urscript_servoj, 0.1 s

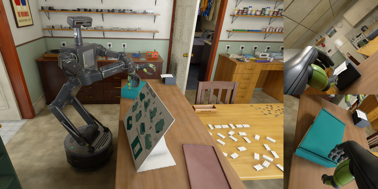R joints 81 35 -69 78 98 -81 -37, 537 -131 998, -3 -13 -99, 18 98 -13, 46, tips 15 16 124, 21 77 125, 4 78 125, -13 78 121, -28 80 109. L joints 57 53 -75 111 -22 -71 88, 611 274 994, 74 26 -62, -62 -9 -78, 27, tips 16 -29 123, 21 -69 125, 4 -73 125, -12 -71 121, -27 -74 109. Torso joints 414. Base. Camera 927 -1284 1538, -23 87 -44, 96 27 3
servoj([1.4196, 0.6030, -1.2036, 1.3696, 1.7065, -1.4159, -0.6529]) # right
rq_move(132) # right
set_thumb([0.015, 0.016, 0.124]) # right
set_index([0.021, 0.077, 0.125]) # right
set_middle([0.004, 0.078, 0.125]) # right
set_ring([-0.013, 0.078, 0.121]) # right
set_little([-0.028, 0.080, 0.109]) # right
servoj([1.0004, 0.9227, -1.3082, 1.9317, -0.3833, -1.2371, 1.5393]) # left
rq_move(183) # left
set_thumb([0.016, -0.029, 0.123]) # left
set_index([0.021, -0.069, 0.125]) # left
set_middle([0.004, -0.073, 0.125]) # left
set_ring([-0.012, -0.071, 0.121]) # left
set_little([-0.027, -0.074, 0.109]) # left
set_torso([0.414])
set_base([0.000, 0.000, 0.0000])

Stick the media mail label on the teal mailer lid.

servoj([1.4202, 0.6021, -1.2037, 1.3679, 1.7068, -1.4166, -0.6534]) # right
rq_move(131) # right
set_middle([0.004, 0.077, 0.125]) # right
servoj([0.9643, 0.8629, -1.3538, 1.7119, -0.6224, -1.1679, 1.7159]) # left
rq_move(188) # left
set_thumb([0.015, -0.027, 0.123]) # left
set_index([0.021, -0.068, 0.125]) # left
set_middle([0.004, -0.070, 0.125]) # left
set_ring([-0.013, -0.071, 0.121]) # left
set_little([-0.027, -0.073, 0.109]) # left
